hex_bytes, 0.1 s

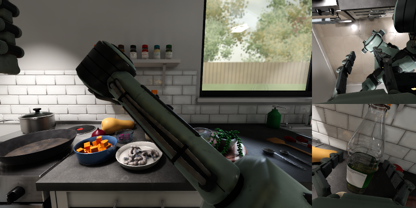R -11 152 754, -22 17 96, 97 0 22, 116. L -215 -35 143, 0 100 0, 99 0 16, 58. Camera 291, 0 13 99, 100 0 0

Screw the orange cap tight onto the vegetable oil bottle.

8098037918008008000008008008008008008007FC
